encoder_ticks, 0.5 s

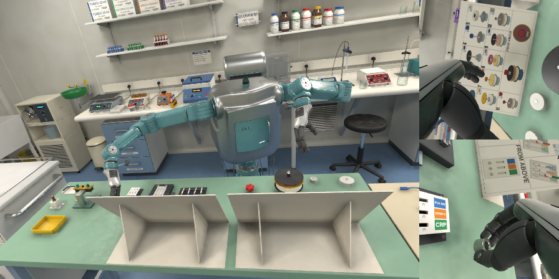R joints 118 114 -110 71 120 -46 -84, 328 -758 45, 22 -37 -90, 94 32 10, 18, tips 15 29 124, 22 63 125, 4 61 125. L joints 109 25 -74 101 62 -84 16, 580 62 243, 35 31 -88, -66 75 0, 96, tips 16 26 115, 22 -120 115, 4 -120 117. Torso joints 225. Base. Camera 1305 -445 715, -88 15 -44, 24 96 -14
3392,3342,800,2854,3417,1526,1098,18,15,29,124,22,63,125,4,61,125,3289,2332,1210,3199,2753,1092,2232,96,16,26,115,22,-120,115,4,-120,117,225,0,0,2048

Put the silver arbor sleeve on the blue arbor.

3361,3344,871,2868,3389,1492,1136,3,16,36,123,21,59,124,4,58,124,3289,2332,1210,3199,2753,1092,2232,96,16,26,115,22,-120,115,4,-120,117,225,0,0,2048
